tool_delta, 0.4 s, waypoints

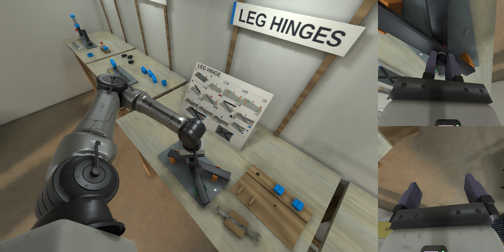R 264 388 -359, 0 100 0, 37 0 -93, 94. L 10 572 318, 0 100 0, -100 0 -5, 22. Base. Head 68 49. Camera 645, 0 75 66, 100 0 0

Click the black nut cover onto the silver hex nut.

R500500500 L500500500500500500512 B500500500 E499500
